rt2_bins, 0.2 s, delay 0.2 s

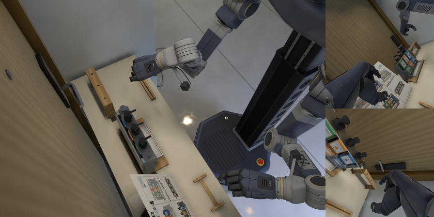R 496 -212 284, -1 -59 -81, 100 -5 2, 37, tips 15 11 124, 15 82 125, 7 44 74, -10 40 66, -21 39 59. L 438 264 252, 44 -37 -82, -62 53 -58, 26, tips 15 -18 125, 15 -76 125, 6 -43 74, -10 -40 66, -21 -39 60. Base. Camera 707 345 1058, -23 -44 -87, -87 49 -1

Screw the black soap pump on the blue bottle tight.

1 128 128 128 128 128 128 157 128 128 128 128 128 128 128 128 128 128 128 128 128 128 128 128 128 128 128 128 128 185 128 128 128 128 128 128 128 128 128 128 128 128 128 128 128 128 128 128
